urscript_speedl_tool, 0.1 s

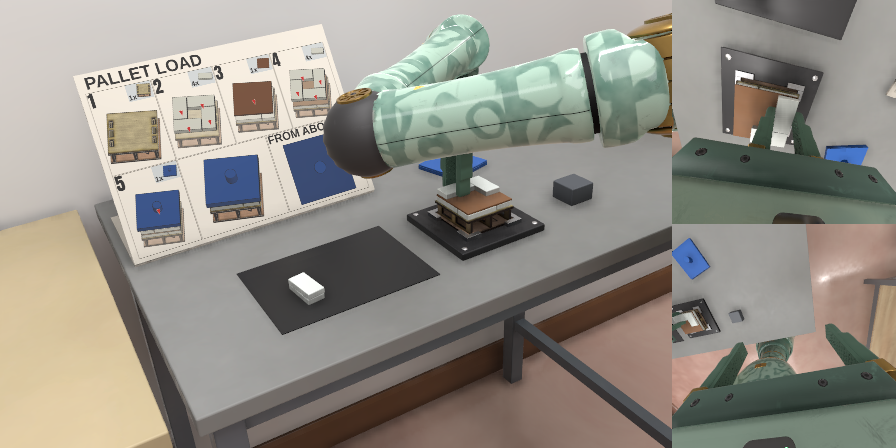R 506 193 1121, 0 100 0, 88 0 47, 110. L 140 473 961, 0 100 1, -45 -1 89, 25. Camera 539, -4 48 88, 100 9 0

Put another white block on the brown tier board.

speedl(in_tool([0.000, 0.000, 0.000, 0.00, 0.00, 0.00]), a=5) # right
rq_move(0) # right
speedl(in_tool([0.001, -0.004, -0.002, 0.00, 0.00, 0.00]), a=5) # left
rq_move(174) # left
